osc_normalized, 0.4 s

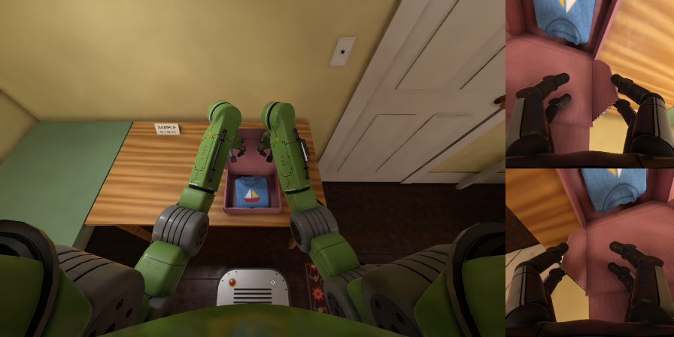R 570 -89 228, 25 -8 -97, 30 95 0, 60, tips 19 -39 147, 18 37 147, -18 37 147, -18 -38 146. L 569 97 229, 25 7 -97, -29 96 0, 60, tips 18 38 147, 18 -38 147, -18 -38 147, -18 38 147. Base. Head 0 57. Camera 103 0 838, 54 0 -84, 0 -100 0

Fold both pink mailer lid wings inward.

[-0.001, 0.014, 0.004, 0.000, 0.000, 0.000, 0.05, 0.000, 0.000, 0.000, 0.000, 0.000, 0.000, 0.000, 0.000, 0.000, 0.000, -0.002, 0.007, 0.002, -0.010, -0.001, 0.000, 0.000, 0.000, 0.05, 0.000, 0.000, 0.000, 0.000, 0.000, 0.000, 0.000, 0.000, 0.000, 0.000, 0.000, 0.000, 0.000, 0.000, 0.000, 0.000, 0.000]
